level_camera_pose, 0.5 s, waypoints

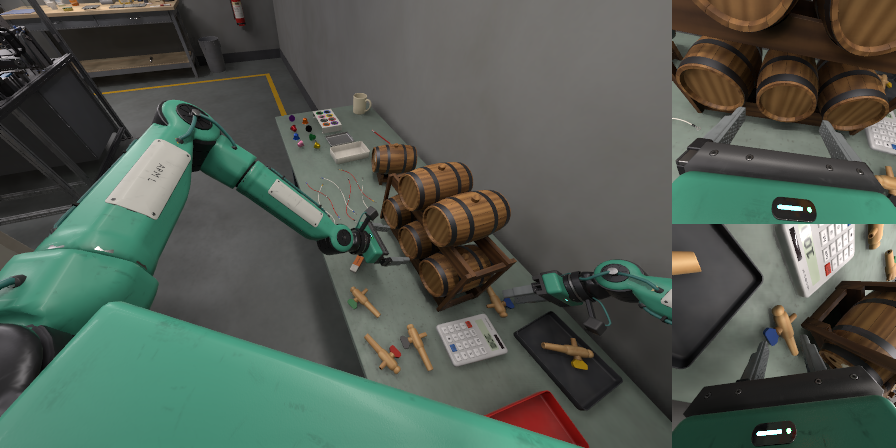R 485 628 268, -52 83 19, -84 -54 7, 46. L 170 574 407, 84 47 28, 31 0 -95, 110. Base. Camera 678, 0 77 64, 100 0 0
R621657317448583519416446507046 L543644352584547528531500405110 B500500500

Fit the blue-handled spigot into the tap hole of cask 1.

R621653309465589529407465497026 L542644352
